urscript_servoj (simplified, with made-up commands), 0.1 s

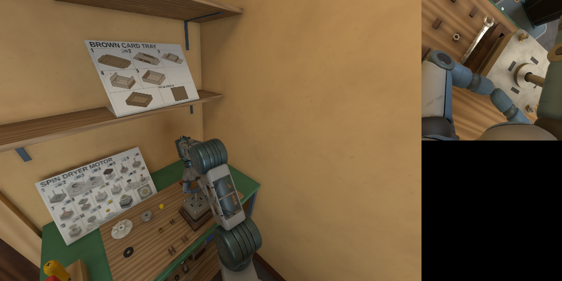R joints 13 -23 30 90 17 84 -110, 542 -15 100, -39 -10 -91, -22 97 -1, 2, tips 0 -10 127, 116 0 145, 0 11 127, -116 0 145. Torso joints 580. Base. Camera 23 128 727, 80 -33 -50, -38 -93 0
servoj([0.2309, -0.4002, 0.5286, 1.5690, 0.3034, 1.4578, -1.9181])
rq_move(252)
set_thumb([0.000, -0.010, 0.127])
set_index([0.116, 0.000, 0.145])
set_middle([0.000, 0.011, 0.127])
set_ring([-0.116, 0.000, 0.145])
set_torso([0.580])
set_base([0.000, 0.000, 0.0000])

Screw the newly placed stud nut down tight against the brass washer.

servoj([0.0774, 0.0035, 0.5042, 1.6045, -0.2296, 1.4450, -1.2701])
rq_move(255)
set_thumb([0.000, -0.005, 0.122])
set_index([0.109, 0.000, 0.150])
set_middle([0.000, 0.002, 0.119])
set_ring([-0.109, 0.000, 0.150])
set_base([0.000, 0.000, 0.0006])
